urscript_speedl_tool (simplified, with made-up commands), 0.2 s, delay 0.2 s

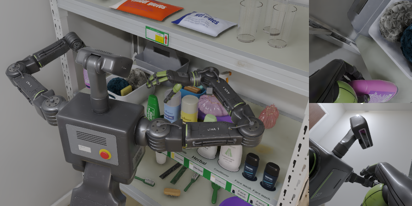R 10 757 1134, -76 64 -12, -63 -77 -11, 93, tips 15 -7 125, 21 101 126, 4 101 126, -12 100 122, -27 101 104. L -357 886 1597, -21 96 16, -63 0 -78, 24, tips 16 -28 124, 21 -67 126, 4 -67 125, -12 -62 122, -28 -63 109. Base. Camera 1065, 0 58 81, 100 1 0

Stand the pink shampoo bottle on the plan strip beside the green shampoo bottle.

right: speedl(in_tool([0.002, 0.000, 0.000, 0.00, 0.00, 0.00]), a=5)
right: rq_move(9)
right: set_thumb([0.000, 0.000, 0.000])
right: set_index([0.000, 0.000, 0.000])
right: set_middle([0.000, 0.000, 0.000])
right: set_ring([0.000, 0.000, 0.000])
right: set_little([0.000, 0.000, 0.000])
left: speedl(in_tool([0.011, 0.066, -0.052, 0.28, -0.01, 0.88]), a=5)
left: rq_move(232)
left: set_thumb([0.000, 0.000, 0.000])
left: set_index([0.000, 0.000, 0.000])
left: set_middle([0.000, 0.000, 0.000])
left: set_ring([0.000, 0.000, 0.000])
left: set_little([0.000, 0.000, 0.000])
set_base([0.000, 0.000, 0.00])
